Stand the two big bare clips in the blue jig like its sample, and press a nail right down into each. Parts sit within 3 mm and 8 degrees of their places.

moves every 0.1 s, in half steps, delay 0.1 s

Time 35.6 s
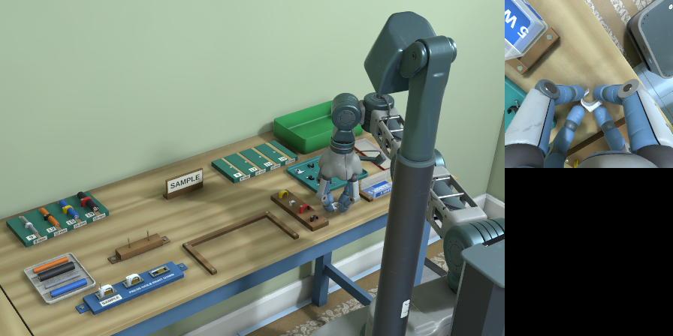C532 R562769648500600500424500435027t500478658i521500657m500524658r478500658e598714597

Ri495500500r505500500
Ri495500500r505500500
Ri495500500r501500500
Ri495500500
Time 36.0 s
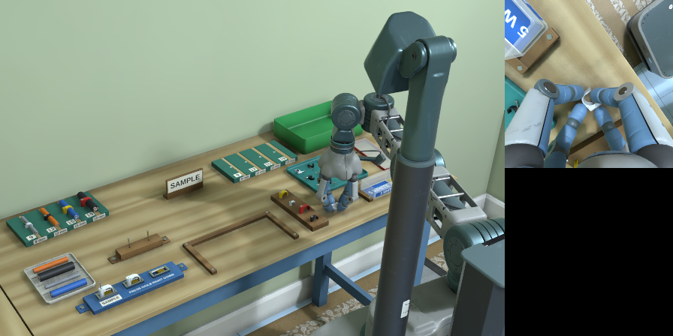C532 R562769648500600500424500435029t500477658i516500658m500525657r483500658e598714597

Ri495500500
Ri495500500
Ri495500500r499500500
Ri495500500
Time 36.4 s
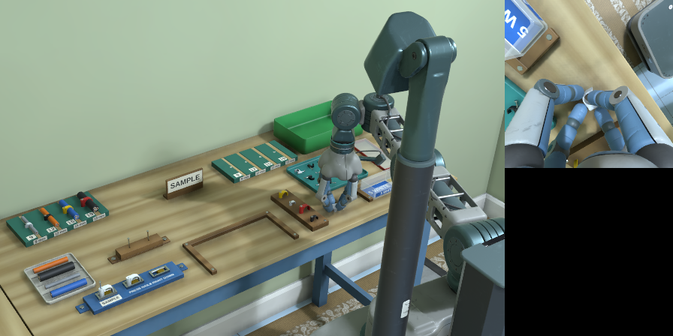C532 R562769648500600500424500435029t500477658i510500658m500525657r483500658e598714597

Rt500504499i496500498m500495498r505500498
Rt500505498i496500497m500493498r507500497
Rm500493498r507500497
Rt500502499m500496498r504500498
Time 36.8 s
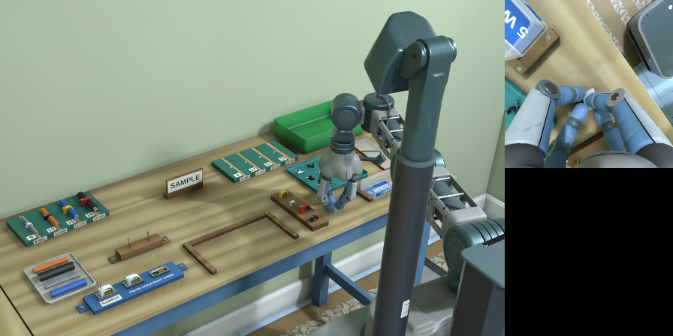C532 R562769648500600500424500435024t500480657i506500656m500523657r486500656e598714597

Rm500497499r502500499
Rt500501500
Ri499500499
hold
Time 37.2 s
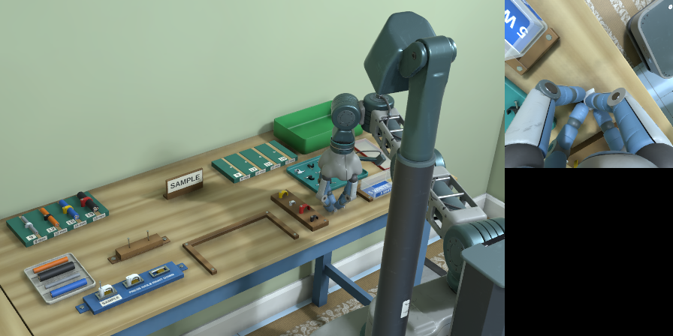C532 R562769648500600500424500435024t500480657i506500656m500523657r486500656e598714597

R502498502
R502494502
R502488502i498500499m501497499
R502486502m501498499
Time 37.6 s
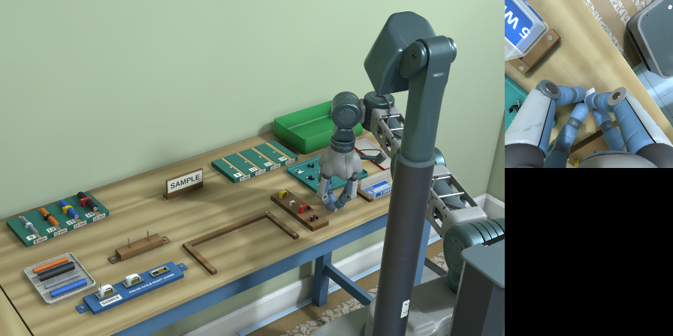C532 R562768648500600500424500435022t500480657i507500656m500521656r486500656e598713597

R500486502m501499499
R500488502m501499499
R500494500m501500500
Rm501499500
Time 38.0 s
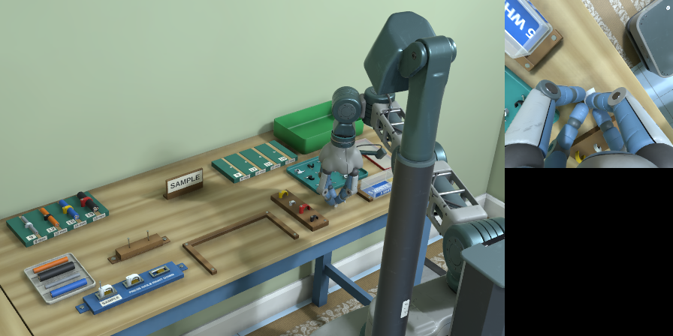C532 R562765648500600500424500435022t500480657i507500656m500521656r486500656e598710597

R502502502t500502499m501499500
Ri497500499m501499500
R500500502m501499499r503500499
R492488501m501499499
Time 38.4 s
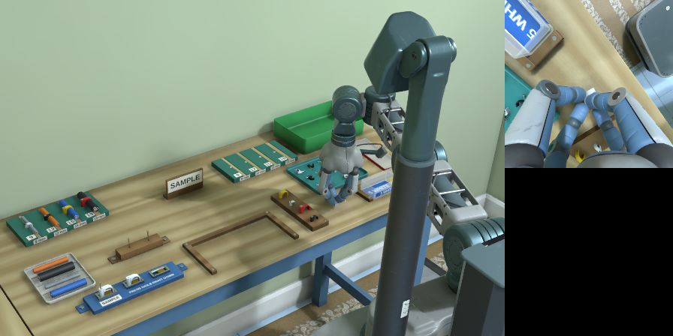C532 R562764648500600500424500435021t500481656i506500656m500521656r486500656e598709597

R482476501m502499499
R462472495500498500500i497499498m502499500
R445476488i496499498m502499500r502499499
R434486484500496500500i496499498m502499500
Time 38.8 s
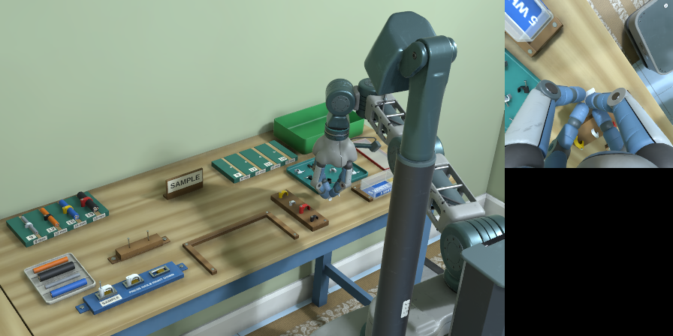C532 R556759647500600500424500435021t500481656i506500656m500520656r487500656e595705597

R431496479t500502499i496499498m502499500r503499499
R429502477500496500500i496499498m502499500r503499499
R429504477i496499498m502499500r503499499
R431504479500496502500i496499498m502499500r503499499
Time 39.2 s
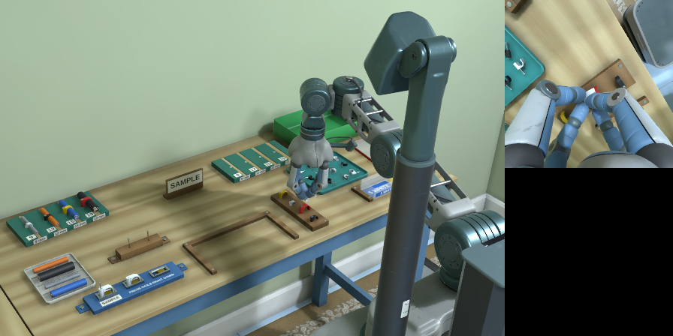C532 R541757642500600500426501433020t500481656i506500656m500520656r487500656e586702596

R431504479500496502500i496499498m502499500r503499499
R431506477500496500500i496499498m502499500r503499499
R429508475500496500500i496499497m502499499r503499498
R430508473i496499497m502499499r503499498
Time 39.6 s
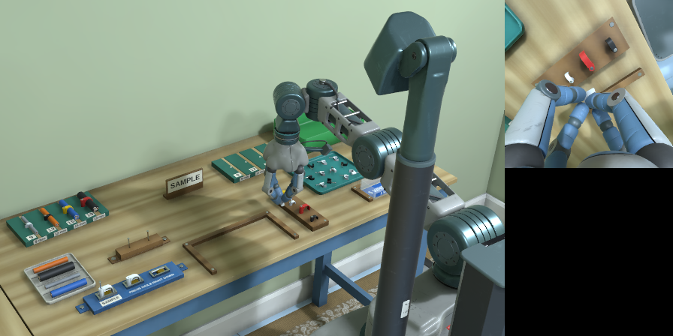C532 R525758637500600500428500431020t500481656i506500656m500520656r487500657e577703596

R432508473500496502500i496499498m502500500r503499499
R431508475i496499498m502500500r503499499
R431508475500496500500i496499498m502500500r503499499
R431508475500496500500i496499498m502499500r503499498
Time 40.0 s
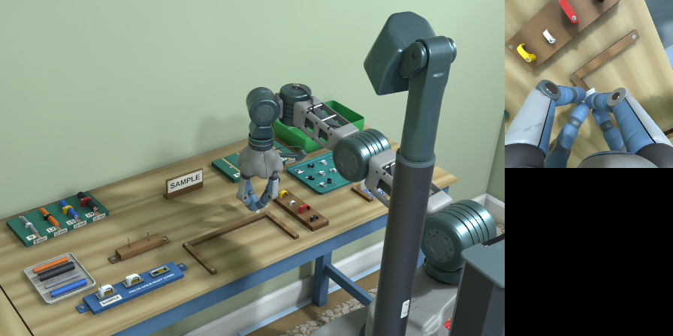C532 R510759632500600500430500429020t500481656i506500656m500520656r487500657e566703595

R431510475500496500500i496499498m502499500r503499498
R431508475500496500500t500502499i496499498m502499500r503499498
R431508475i496499498m502500500r503499499
R431508475502496502500i496499498m502500500r503499499
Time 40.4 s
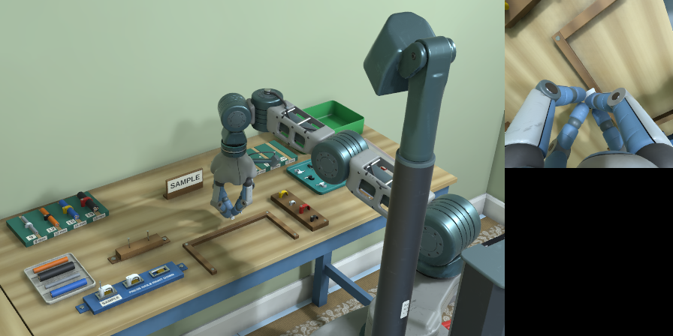C532 R494761626500600500432500427020t500481656i506500656m500520656r487500656e555704595

R431508475502496502500i497499498m502500500r503498499
R431510475500496500500i497498498m502500499r503498498
R433510477500496500500i497498498m502500499r503498498
R439512480i496498498m502500500r503498498
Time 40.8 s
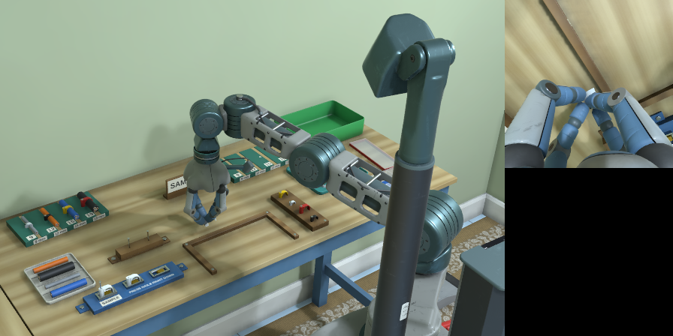C532 R479762620500600500434500425020t500481656i506500656m500520656r487500656e543706594

R446514484500498502500i496498498m502500500r503498498
R460522486i496498498m502499500r503498499
R473528491i497498498m502499500r503498499
R490530498500498500500i497498498m502499500r503498499
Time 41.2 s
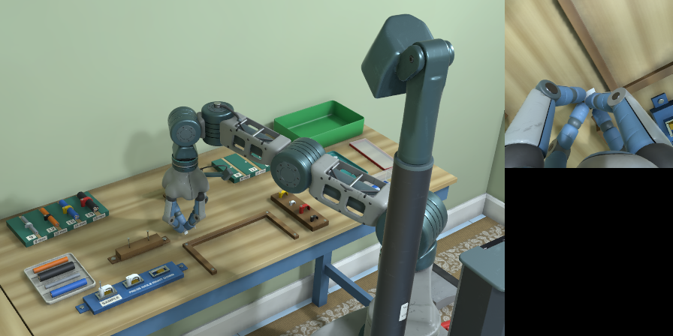C532 R468765616500600500435500424020t500481656i506500656m500521656r487500656e534708592

R498526502i497498498m502500500r503498498
R502516502i496498498m502500500r503498498
Ri496498498m502500500r503498498
Ri497498499m502500500r503498499
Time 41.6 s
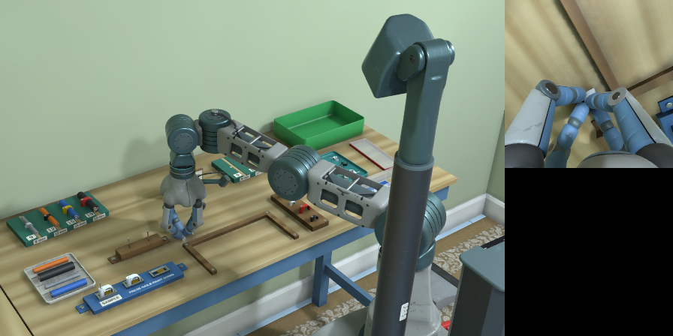C532 R467769616500600500436500423020t500481656i506500655m500521656r487500656e532713592

Ri497498499m502500500r503498499
Ri498499499m502500500r502499499
Rt500501500i499500499r501500499
Rt500499500i501500500m500501500r499500500
Rt500497500i503500500m500503500r497500500
Rt500495500i505500500m500506500r495500500
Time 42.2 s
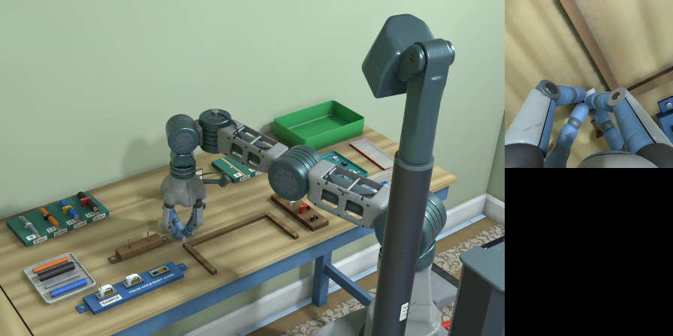C532 R467769616500600500436500423021t500480656i507500656m500521656r486500656e533713592

Rt500492500i520500500m500510501r489500500
Rt500496501i518500501m500507501r490500501
Rt500498501m500501501
Ri506500501r496500501
